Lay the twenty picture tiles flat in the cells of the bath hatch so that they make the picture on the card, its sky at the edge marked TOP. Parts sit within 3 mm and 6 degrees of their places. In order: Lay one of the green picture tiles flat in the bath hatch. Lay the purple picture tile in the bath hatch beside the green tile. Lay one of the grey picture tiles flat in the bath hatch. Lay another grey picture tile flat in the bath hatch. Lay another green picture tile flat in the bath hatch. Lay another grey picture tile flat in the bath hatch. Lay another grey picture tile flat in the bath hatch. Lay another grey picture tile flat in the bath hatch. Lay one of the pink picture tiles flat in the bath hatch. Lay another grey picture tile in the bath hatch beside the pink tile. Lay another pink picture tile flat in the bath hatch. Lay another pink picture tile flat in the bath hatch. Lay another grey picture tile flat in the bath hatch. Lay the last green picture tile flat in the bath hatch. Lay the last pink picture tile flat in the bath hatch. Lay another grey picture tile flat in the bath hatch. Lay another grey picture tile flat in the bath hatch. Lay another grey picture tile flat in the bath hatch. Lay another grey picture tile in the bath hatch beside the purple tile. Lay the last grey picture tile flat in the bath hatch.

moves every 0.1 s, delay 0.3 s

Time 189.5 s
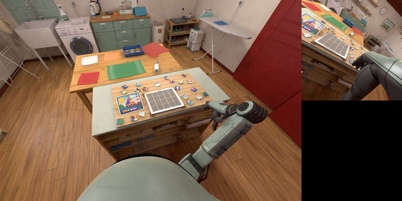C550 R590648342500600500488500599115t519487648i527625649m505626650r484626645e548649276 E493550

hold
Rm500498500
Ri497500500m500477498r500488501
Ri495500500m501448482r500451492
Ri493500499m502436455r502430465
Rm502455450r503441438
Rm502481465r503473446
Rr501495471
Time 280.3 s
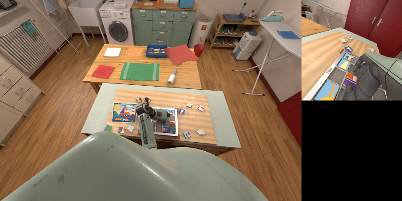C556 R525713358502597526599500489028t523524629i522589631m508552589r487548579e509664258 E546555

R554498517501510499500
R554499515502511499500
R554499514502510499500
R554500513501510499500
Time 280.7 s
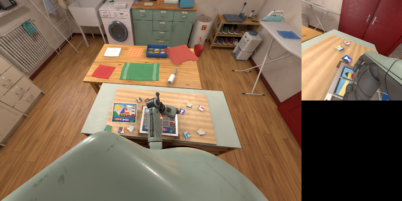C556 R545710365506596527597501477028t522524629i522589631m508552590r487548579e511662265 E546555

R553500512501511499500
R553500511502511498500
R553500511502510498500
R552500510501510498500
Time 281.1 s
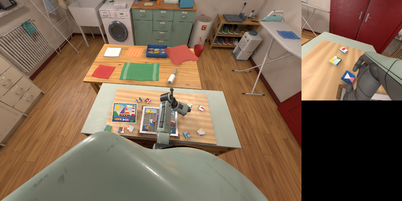C556 R569710371510596527592501462028t522524629i522589631m508552590r487548579e518658277 E546555

R550500509501510499500
R548501509501510499500
R545503508501509498500
R537505507501508498500
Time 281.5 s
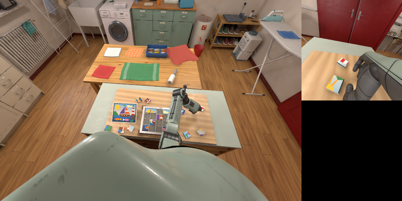C556 R592710375516595527585500448028t522524629i522589631m508552590r487548579e527651289 E546555

R528507505501506499500
R517507502
R506506501
R501503500500501499500
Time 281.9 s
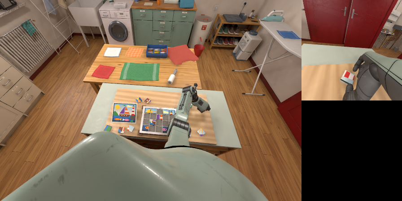C556 R611712378521594526578500437028t522524629i522589631m508552590r487548579e538640302 E546555

hold
hold
hold
R500505499
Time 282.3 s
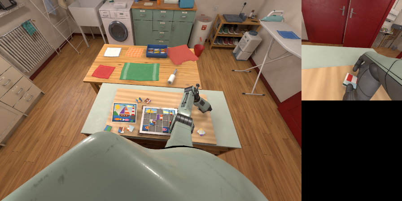C556 R614714379522594526577499436028t522524629i522589631m508552590r487548579e542635306 E546555

R500509499
R500510500
R500508500t501502500i500499500
R500505500t500506500i500496500
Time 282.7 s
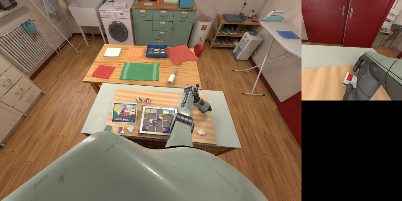C556 R614716379522594526577499436028t522524629i522589631m508552590r487548579e542635306 E546555

Rt500509500i500492500
R500500500t500504500i500495500
Rt500500499i500498499
Rt501504497i501495497m500500497r500500498
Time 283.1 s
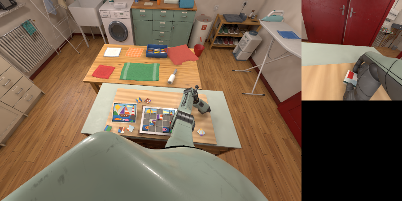C556 R614719379522594526577499436023t522527629i522587631m508552590r487548579e542633308 E546555

R500501500t501508496i502491496m500499496r500500496
Rt501509497
Rt501511497i502490497m500500496r500500496
R500499500i501490497m500500496r500500497
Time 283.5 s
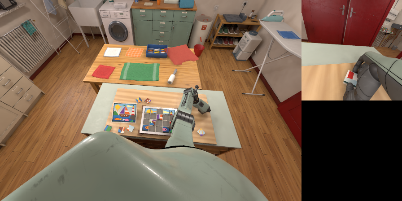C556 R614719379522594526577499436023t522527629i522586630m508552588r487548578e543633308 E546555

R500496500m500500496r500500497
R500491500m500500496r500501497
R499485500501497501500
R497482499501494501500m500500496r500501497
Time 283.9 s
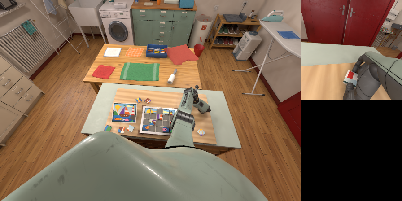C556 R614718379522594526577499436023t522527629i523586631m508552583r487548573e543633308 E546555

R494485496500490500500
R492489496500485500500m500501498r500501498
R491491496500483500500
R488494495500479499500m500502499r500502499
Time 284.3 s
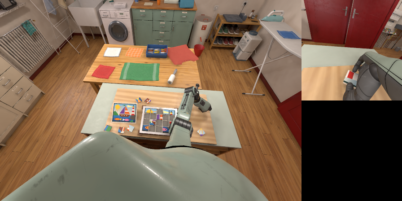C556 R613712379520594528581501441023t522527629i522586631m508552578r487550570e540639302 E546555

R485497494500473499500
R483499493501470500500
R483499493501469500500
R483500493500470500500
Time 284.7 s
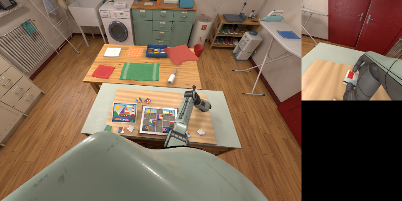C556 R607709376511594532595500468024t522527629i522586631m508553576r487551568e535650289 E546555

R484500495501471500500
R485501495501472501500
R485501494500473501500
R485500495500473500500
